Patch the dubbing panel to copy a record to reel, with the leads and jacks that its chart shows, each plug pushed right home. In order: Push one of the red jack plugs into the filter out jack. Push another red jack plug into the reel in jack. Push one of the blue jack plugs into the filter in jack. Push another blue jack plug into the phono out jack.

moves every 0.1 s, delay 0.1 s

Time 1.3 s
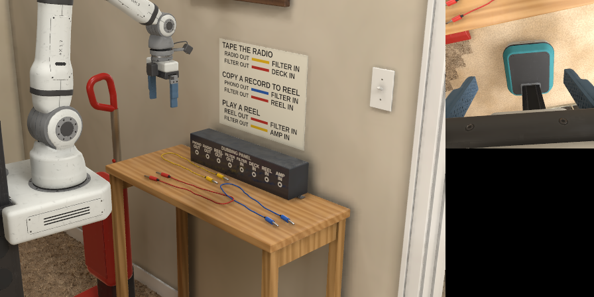C519 R457630736500600500560500420110e400528678

hold
R500501501500499500500
R500503503500498500488
R500508507500494500500
R499515513501489499475
R499520518501485499500
R499523520501482499475
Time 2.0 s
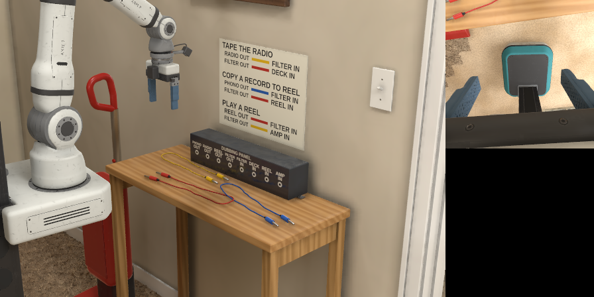C519 R457635740501600501569500427094e403528683

R499524521502481499500
R499524521502481499481
R498524521502482499500
R499524521502482499484
R499524521502481499500
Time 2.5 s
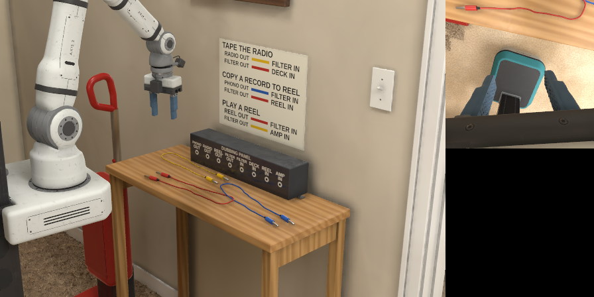C519 R456648751502600504589500455057e411532694

R499524521502481499485
R498524521502482499500
R498524521502482500492
R498524521502482500500
R499524521503481500500
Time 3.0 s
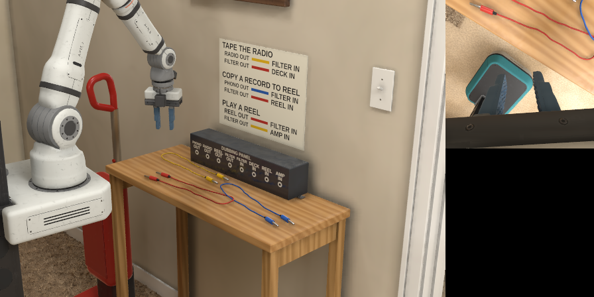C519 R456661763501600507599500489032e418537707

R498524521503481500500
R498524521502482500500
R498524521502482500500
R498524521502482500500
R498524520502481500500
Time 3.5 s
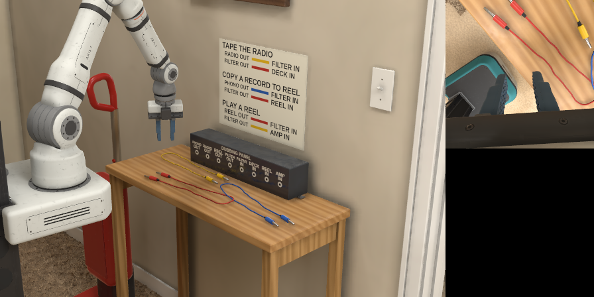C519 R455674774497599511597500523032e424546720

R498524521502481501500
R498524521502482501500
R498524521502482501500
R498524520502481501500
R498524520502481501500
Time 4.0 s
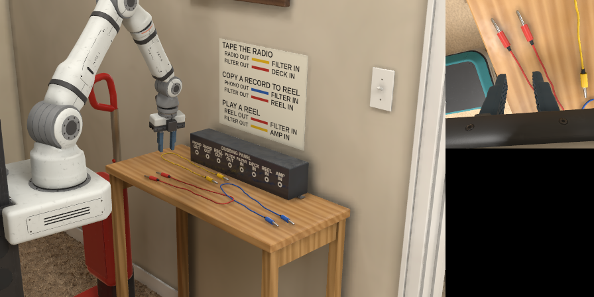C519 R454687786492599512583500555032e430557732

R498523520502483501500
R498521518502484501500
R498516513501488501500
R499509508501493500500
R500503504501497500500
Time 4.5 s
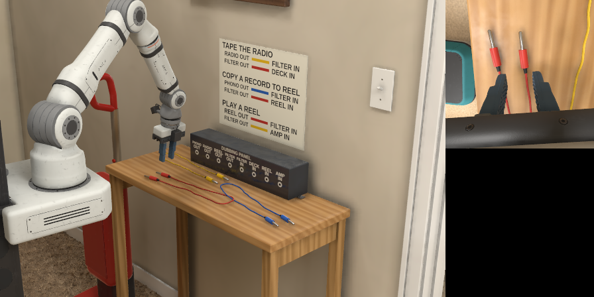C519 R453698795487599511565500576032e433567740

hold
R500500500500500500500
hold
hold
R500502500
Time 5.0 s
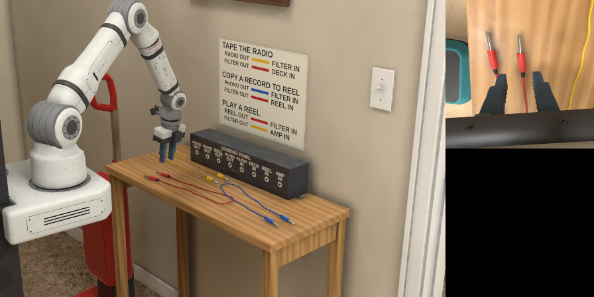C519 R453699795487598511563500577032e433567740

R500505500
R499512502
R499521503500499500500
R498527504
R498528504
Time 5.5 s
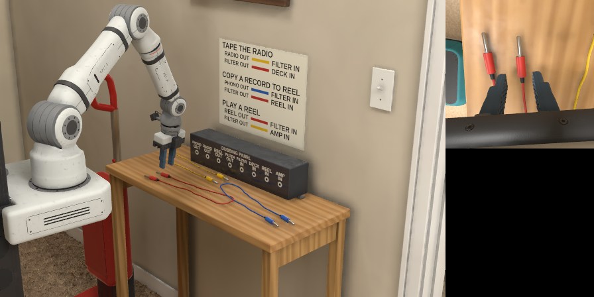C519 R453707797486598511563500578032e435573744

R497522502
R498513501
R500505501
R500502500
hold
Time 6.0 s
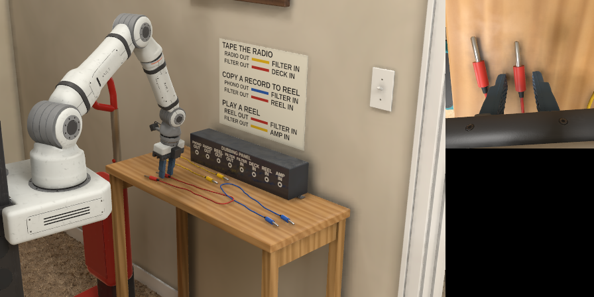C519 R452714797486598511563500578032e435578747

R500500500500500500468
R500499500
hold
hold
hold
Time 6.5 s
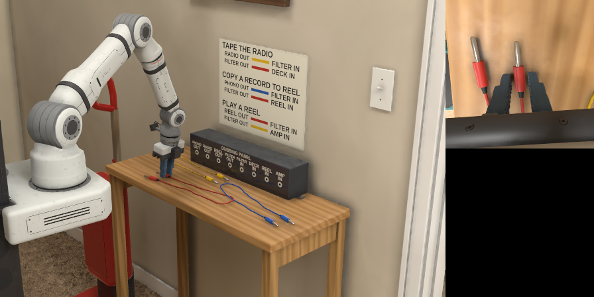C519 R452714797486598511563500578014e435578747

hold
hold
hold
R500498500
R500494500
R501485499500501500500
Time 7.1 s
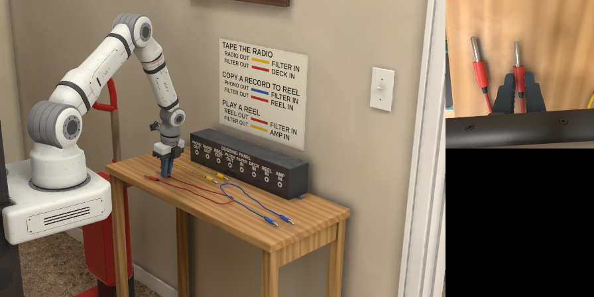C519 R452712797486598511563500578012e435578747

R503477499500504500500
R509471500500509500500
R516469501500513500500
R521469502500517500500
R523470503500519500500
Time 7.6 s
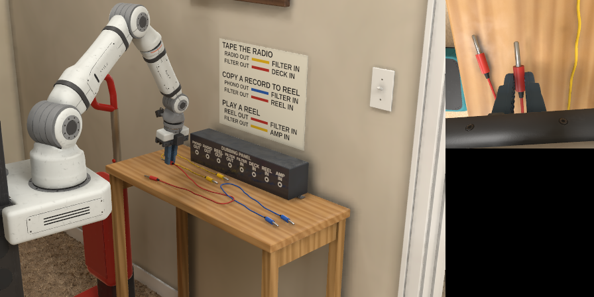C519 R458698798489598514576500565012e435568740

R524474503500519500500
R525480503500519500500
R525488503500519500500
R525495503500519500500
R524499503500519500500
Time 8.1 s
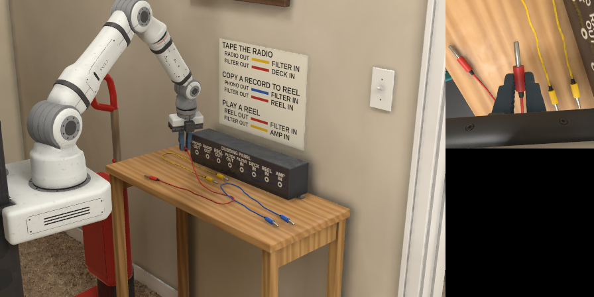C519 R471689799494598517594500534012e438566736

R524500503500519500500
R523500501500519500500
R521500500500519500500
R518500497500519499500
R514500493500519499500
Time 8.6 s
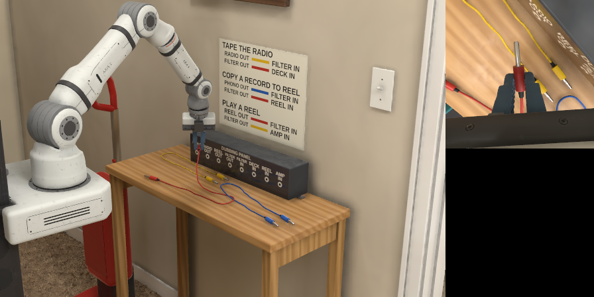C519 R484689799501598517600500495012e442569735

R511499490500519500500
R510499489500519500500
R510500489500519500500
R510500490500519500500
R510502489500519500500
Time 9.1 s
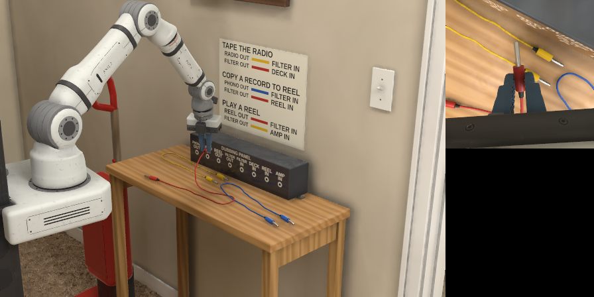C519 R489689794506598517593500463012e443567733

R510505489499519500500
R510511489500519500500
R510516489500519500500
R509520489500518500500
R508521491500516499500
